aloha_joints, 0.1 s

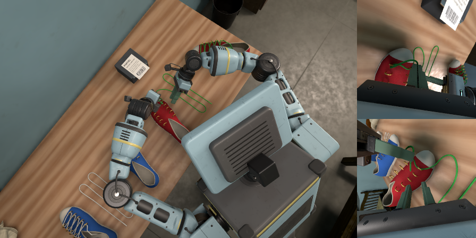R joints 115 26 -81 78 123 -68 -8, 562 -3 78, -21 71 -67, 70 -37 -61, 26. L joints 131 31 -96 89 102 -60 74, 607 62 93, 19 -44 -88, 25 -84 48, 1. Torso joints 312. Base. Camera 321 182 1175, 14 -13 -98, -64 -77 1
[2.292, 0.538, -1.684, 1.552, 1.785, -1.041, 1.284, 0.01, 2.003, 0.453, -1.416, 1.354, 2.149, -1.181, -0.134, 0.24, 0.312, 0.000, 0.000, 0.000]

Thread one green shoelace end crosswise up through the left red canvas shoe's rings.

[2.280, 0.540, -1.684, 1.564, 1.753, -1.016, 1.248, 0.00, 1.995, 0.444, -1.419, 1.357, 2.137, -1.167, -0.128, 0.24, 0.312, 0.000, 0.000, 0.000]
